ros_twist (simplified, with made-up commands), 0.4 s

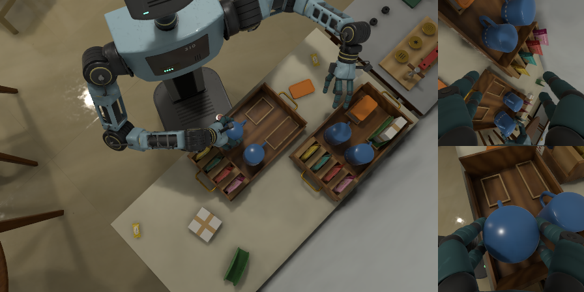R 358 87 890, -2 64 -77, 100 3 0, 65, tips 19 -41 131, 19 40 131, -19 42 131, -19 -41 131. L 398 462 994, 63 -32 -71, 67 -25 70, 94, tips 19 55 131, 19 -55 131, -19 -55 131, -19 55 131. Base. Camera 552 -34 2021, -14 5 -99, 38 93 -1

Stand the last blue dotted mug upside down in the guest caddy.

right_twist: {linear: {x: 0.001, y: 0.003, z: -0.014}, angular: {x: 0.00, y: 0.00, z: 0.00}}
right_gripper: {position: 0.050}
right_thumb: {thumb_x: 0.000, thumb_y: 0.000, thumb_z: 0.000}
right_index: {index_x: 0.000, index_y: 0.000, index_z: 0.000}
right_middle: {middle_x: 0.000, middle_y: 0.000, middle_z: 0.000}
right_ring: {ring_x: 0.000, ring_y: 0.000, ring_z: 0.000}
left_twist: {linear: {x: 0.000, y: 0.000, z: 0.000}, angular: {x: 0.00, y: 0.00, z: 0.00}}
left_gripper: {position: 0.094}
left_thumb: {thumb_x: 0.000, thumb_y: 0.000, thumb_z: 0.000}
left_index: {index_x: 0.000, index_y: 0.000, index_z: 0.000}
left_middle: {middle_x: 0.000, middle_y: 0.000, middle_z: 0.000}
left_ring: {ring_x: 0.000, ring_y: 0.000, ring_z: 0.000}
cmd_vel: {linear: {x: 0.000, y: 0.000}, angular: {z: 0.000}}
